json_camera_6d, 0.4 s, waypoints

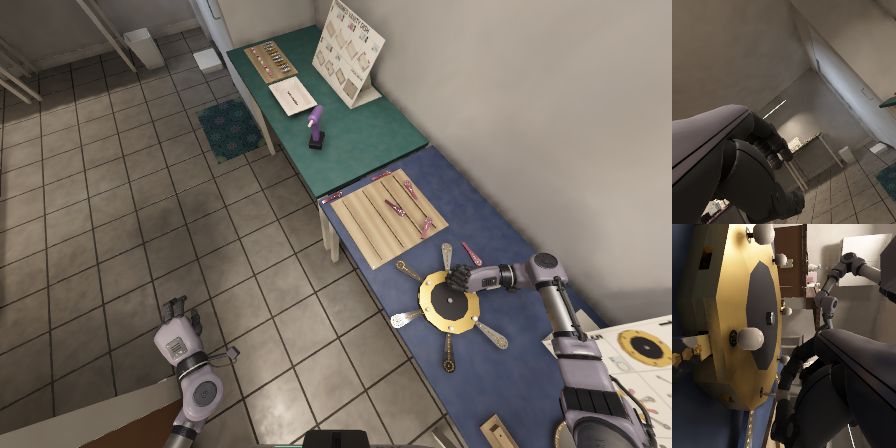R 375 159 750, -55 -25 79, -78 49 -39, 1, tips 15 35 108, 22 56 109, 5 45 63, -12 43 56, -28 40 51. L -400 224 604, -44 -31 84, 37 79 49, 34, tips 15 -22 125, 23 -72 125, 5 -72 125, -11 -40 66, -27 -38 59. Base. Head 0 66. Camera 786, 0 -41 -91
{"right": {"position": [0.375, 0.159, 0.750], "rotation": [0.293, 0.834, 0.467, -0.780, 0.491, -0.388], "gripper": 0.001, "thumb": [0.015, 0.035, 0.108], "index": [0.022, 0.056, 0.109], "middle": [0.005, 0.045, 0.063], "ring": [-0.012, 0.043, 0.056], "little": [-0.028, 0.040, 0.051]}, "left": {"position": [-0.400, 0.224, 0.604], "rotation": [0.818, -0.524, 0.237, 0.367, 0.793, 0.486], "gripper": 0.034, "thumb": [0.015, -0.022, 0.125], "index": [0.023, -0.072, 0.125], "middle": [0.005, -0.072, 0.125], "ring": [-0.011, -0.040, 0.066], "little": [-0.027, -0.038, 0.059]}, "base": [0.000, 0.000, 0.000], "head": [0.001, 1.150]}

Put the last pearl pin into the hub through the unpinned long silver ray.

{"right": {"position": [0.375, 0.161, 0.751], "rotation": [0.293, 0.834, 0.467, -0.780, 0.491, -0.388], "gripper": 0.000, "thumb": [0.019, 0.049, 0.101], "index": [0.021, 0.042, 0.100], "middle": [0.005, 0.045, 0.063], "ring": [-0.012, 0.043, 0.056], "little": [-0.028, 0.041, 0.051]}, "left": {"position": [-0.400, 0.224, 0.604], "rotation": [0.818, -0.524, 0.237, 0.367, 0.793, 0.486], "gripper": 0.035, "thumb": [0.015, -0.022, 0.125], "index": [0.023, -0.072, 0.125], "middle": [0.005, -0.072, 0.125], "ring": [-0.011, -0.040, 0.066], "little": [-0.027, -0.038, 0.058]}, "base": [0.000, 0.000, 0.000], "head": [0.001, 1.150]}
